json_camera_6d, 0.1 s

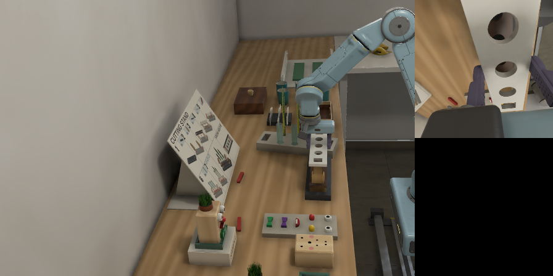R 350 24 1655, 11 88 46, 97 1 -24, 55. Camera 959, -11 -88 -46
{"arm": {"position": [0.350, 0.024, 1.655], "rotation": [0.216, -0.477, 0.852, 0.970, 0.005, -0.243], "gripper": 0.055}}

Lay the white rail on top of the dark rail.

{"arm": {"position": [0.350, 0.034, 1.660], "rotation": [0.216, -0.476, 0.853, 0.969, 0.001, -0.245], "gripper": 0.045}}
